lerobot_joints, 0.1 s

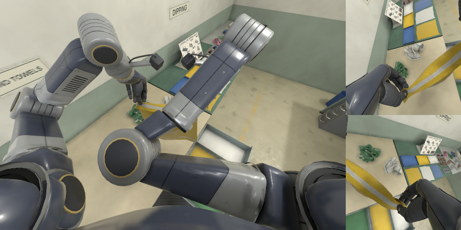R joints -68 93 61 111 -87 -101 -46, 404 -116 1310, -26 -3 -96, 96 8 -27, 5, tips 18 39 123, 21 58 125, 4 59 124, -12 54 122, -28 57 110. L joints 34 87 -56 111 77 -115 63, 405 121 1309, -26 3 -96, -96 8 26, 0, tips 12 -41 123, 21 -55 124, 4 -56 125, -13 -51 122, -28 -53 109. Torso joints 787. Base. Head 0 54. Camera 107 2 1638, 58 0 -81, 0 -100 0
{"right_j1.pos": -68.4, "right_j2.pos": 93.3, "right_j3.pos": 61.0, "right_j4.pos": 111.0, "right_j5.pos": -87.5, "right_j6.pos": -101.0, "right_j7.pos": -46.1, "right_grip.pos": 5, "right_thumb_x.pos": 18.0, "right_thumb_y.pos": 38.7, "right_thumb_z.pos": 122.8, "right_index_x.pos": 21.1, "right_index_y.pos": 58.1, "right_index_z.pos": 125.0, "right_middle_x.pos": 3.5, "right_middle_y.pos": 59.0, "right_middle_z.pos": 124.2, "right_ring_x.pos": -12.1, "right_ring_y.pos": 54.2, "right_ring_z.pos": 121.6, "right_little_x.pos": -28.0, "right_little_y.pos": 56.6, "right_little_z.pos": 109.6, "left_j1.pos": 33.9, "left_j2.pos": 86.5, "left_j3.pos": -55.6, "left_j4.pos": 111.2, "left_j5.pos": 76.6, "left_j6.pos": -115.3, "left_j7.pos": 62.6, "left_grip.pos": 0, "left_thumb_x.pos": 12.0, "left_thumb_y.pos": -41.3, "left_thumb_z.pos": 122.5, "left_index_x.pos": 20.9, "left_index_y.pos": -55.0, "left_index_z.pos": 124.5, "left_middle_x.pos": 4.0, "left_middle_y.pos": -56.1, "left_middle_z.pos": 125.2, "left_ring_x.pos": -12.5, "left_ring_y.pos": -50.8, "left_ring_z.pos": 121.7, "left_little_x.pos": -27.6, "left_little_y.pos": -52.7, "left_little_z.pos": 109.2, "t1.pos": 787.4, "forward.pos": 0.0, "left.pos": 0.0, "turn_left.pos": 0.0, "pan.pos": 0.0, "tilt.pos": 54.4}

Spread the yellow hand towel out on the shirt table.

{"right_j1.pos": -68.5, "right_j2.pos": 93.3, "right_j3.pos": 60.9, "right_j4.pos": 111.1, "right_j5.pos": -87.5, "right_j6.pos": -101.0, "right_j7.pos": -46.1, "right_grip.pos": 0, "right_thumb_x.pos": 16.6, "right_thumb_y.pos": 50.7, "right_thumb_z.pos": 118.4, "right_index_x.pos": 20.6, "right_index_y.pos": 49.0, "right_index_z.pos": 121.9, "right_middle_x.pos": 3.9, "right_middle_y.pos": 57.3, "right_middle_z.pos": 123.4, "right_ring_x.pos": -12.1, "right_ring_y.pos": 54.8, "right_ring_z.pos": 121.4, "right_little_x.pos": -28.0, "right_little_y.pos": 56.6, "right_little_z.pos": 109.6, "left_j1.pos": 33.9, "left_j2.pos": 86.5, "left_j3.pos": -55.5, "left_j4.pos": 111.3, "left_j5.pos": 76.7, "left_j6.pos": -115.3, "left_j7.pos": 62.7, "left_grip.pos": 0, "left_thumb_x.pos": 16.9, "left_thumb_y.pos": -54.0, "left_thumb_z.pos": 117.7, "left_index_x.pos": 20.3, "left_index_y.pos": -48.1, "left_index_z.pos": 121.7, "left_middle_x.pos": 3.8, "left_middle_y.pos": -50.8, "left_middle_z.pos": 123.0, "left_ring_x.pos": -12.5, "left_ring_y.pos": -50.7, "left_ring_z.pos": 121.7, "left_little_x.pos": -27.5, "left_little_y.pos": -52.7, "left_little_z.pos": 109.2, "t1.pos": 787.5, "forward.pos": -1.3, "left.pos": 0.0, "turn_left.pos": 0.2, "pan.pos": 0.1, "tilt.pos": 54.4}
